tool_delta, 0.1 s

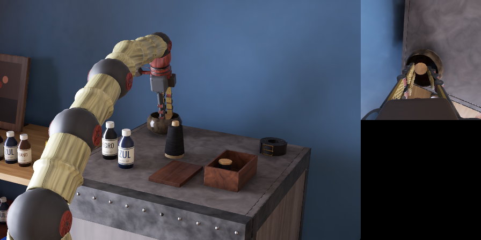R -33 584 2000, 9 93 35, -21 36 -91, 36. Camera 651, 1 29 96, 100 -4 0

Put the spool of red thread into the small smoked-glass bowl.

R500500500500500500510
